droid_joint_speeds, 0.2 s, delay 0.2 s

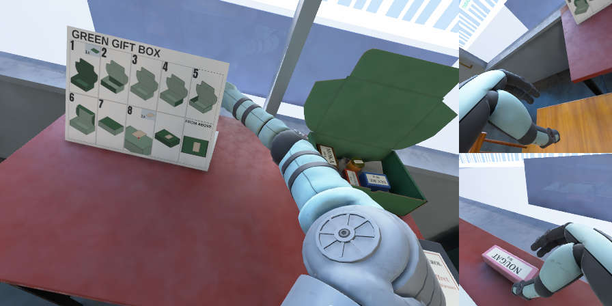R joints 56 58 -25 51 94 -41 48, 734 -448 835, 43 60 -67, 80 -59 -2, 51, tips 12 8 105, 18 72 105, 3 71 105. L joints 102 114 -64 116 134 -80 32, 457 359 1083, 0 0 -100, -94 35 0, 53, tips 13 -7 104, 18 -72 105, 3 -72 105. Torso joints 157. Base. Head -45 35. Camera 182 -62 1271, 42 -58 -70, -69 -71 17

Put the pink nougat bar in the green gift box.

[0.09, -0.11, -0.03, -0.17, -0.02, -0.01, -0.09, 0.36, 0.000, 0.000, 0.000, 0.000, 0.000, 0.000, 0.000, 0.000, 0.000, 0.00, 0.00, 0.00, 0.00, 0.00, 0.00, 0.00, 0.35, 0.000, 0.000, 0.000, 0.000, 0.000, 0.000, 0.000, 0.000, 0.000, 0.000, 0.000, 0.000, 0.00, 0.00, 0.00]
